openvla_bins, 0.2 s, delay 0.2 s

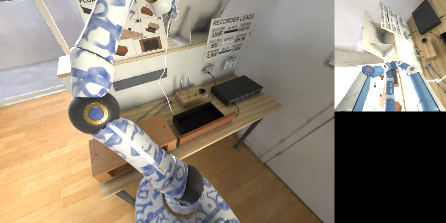R 21 -384 504, 42 -26 87, -30 86 41, 0, tips 0 -3 144, 8 3 146, -8 3 146. Base. Camera 1523, 0 -66 -75

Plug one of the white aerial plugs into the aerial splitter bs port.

129 115 113 138 125 118 72 128 128 128 128 128 128 128 128 128 128 128 128
